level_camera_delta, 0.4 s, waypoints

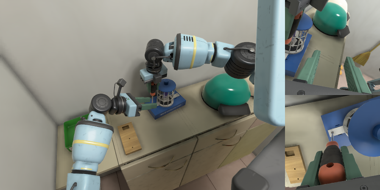R 21 501 544, -3 100 9, 91 0 41, 31. L 6 471 425, 86 36 37, 47 -24 -85, 44. Base. Camera 690, -4 71 71, 100 6 0

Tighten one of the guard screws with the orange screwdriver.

R500502500497603509470 L500500500
